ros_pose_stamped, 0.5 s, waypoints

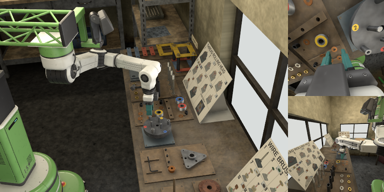R 675 208 873, 0 0 -100, 0 -100 0, 34. Base. Camera 944 -1155 1962, -17 80 -58, 98 18 -5
pose: {position: {x: 0.6752, y: 0.2079, z: 0.8734}, orientation: {x: 1.000, y: -0.001, z: 0.000, w: 0.001}}
gripper: {position: 0.0344}
base: {forward: 0.0000, left: 0.0000, turn_left: 0.000}

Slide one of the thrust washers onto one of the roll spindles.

pose: {position: {x: 0.6692, y: 0.2163, z: 0.8444}, orientation: {x: 1.000, y: 0.000, z: -0.001, w: 0.000}}
base: {forward: 0.0001, left: 0.0000, turn_left: 0.000}
